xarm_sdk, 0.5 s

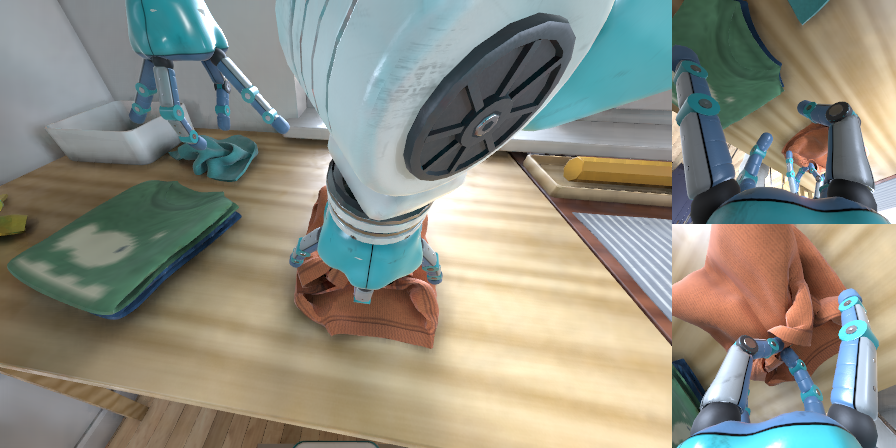R 324 -30 45, 33 -4 -94, -93 13 -33, 0, tips 0 -9 121, 76 0 122, 0 4 118, -75 0 122. L 461 156 144, 0 0 -100, 99 -14 0, 44, tips 0 29 123, 95 0 109, 0 -28 123, -93 0 111. Base. Head 0 42. Camera 161 0 257, 74 0 -67, 0 -100 0
right.set_servo_cartesian([324.1, -29.7, 45.3, -160.7, 0.5, -98.0])
right.set_gripper_position(0)
right.move_thumb(0.0, -8.7, 120.9)
right.move_index(75.6, 0.0, 122.2)
right.move_middle(0.0, 3.9, 117.7)
right.move_ring(-75.4, 0.0, 122.0)
left.set_servo_cartesian([460.7, 155.7, 144.3, -179.9, -0.1, 81.7])
left.set_gripper_position(295)
left.move_thumb(0.0, 28.7, 123.3)
left.move_index(95.3, 0.0, 109.4)
left.move_middle(0.0, -28.5, 123.3)
left.move_ring(-92.9, 0.0, 111.5)
base.move(0.0, 0.0, 0.0)
head.move(0.1, 42.0)

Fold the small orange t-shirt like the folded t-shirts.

right.set_servo_cartesian([322.8, -29.3, 43.4, -160.7, 0.5, -98.0])
right.move_thumb(0.0, 16.3, 100.0)
right.move_index(75.5, 0.0, 122.3)
right.move_middle(0.0, -25.0, 89.6)
right.move_ring(-75.3, 0.0, 122.1)
left.set_servo_cartesian([460.9, 155.7, 144.2, -180.0, -0.1, 81.7])
left.move_thumb(0.0, 28.0, 123.3)
left.move_index(96.8, 0.0, 108.5)
left.move_middle(0.0, -28.1, 123.2)
left.move_ring(-96.3, 0.0, 108.2)
base.move(-0.2, 0.0, 0.0)
head.move(0.0, 42.1)
